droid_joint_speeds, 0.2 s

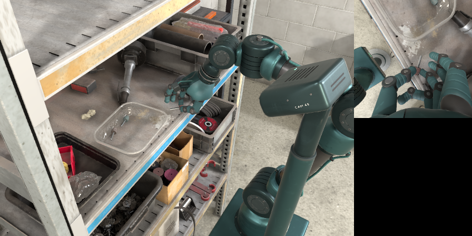R joints 6 -25 116 -19 62 36, 329 35 29, 45 11 -89, 84 -40 37, 16, tips 0 -2 141, 35 43 147, 12 43 147, -12 22 149, -35 -22 97. Camera -109 738 688, 42 -64 -65, -84 -55 0

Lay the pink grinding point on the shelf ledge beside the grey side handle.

[-0.10, 0.00, 0.11, 0.21, -0.08, -0.08, 0.99, 0.000, 0.000, 0.000, 0.000, 0.000, 0.000, 0.000, 0.000, 0.000, 0.000, 0.000, 0.000, 0.000, 0.000, 0.000]
